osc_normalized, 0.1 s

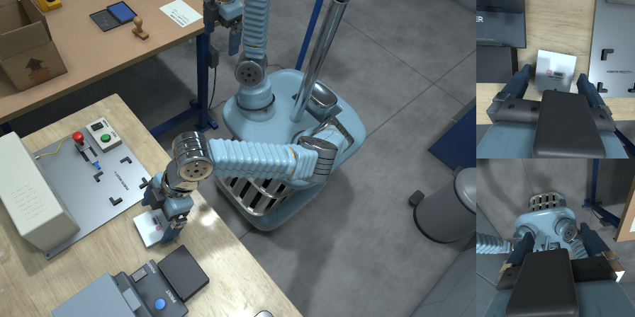R 288 -123 178, 0 0 -100, 0 -100 0, 94. L 683 150 39, 43 -6 -90, -14 -99 0, 94. Camera 768 439 775, -39 -35 -85, -76 64 9

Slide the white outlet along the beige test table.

[0.000, 0.000, 0.000, 0.000, 0.000, 0.000, -1.00, 0.004, 0.000, -0.023, 0.000, 0.000, 0.000, -1.00]
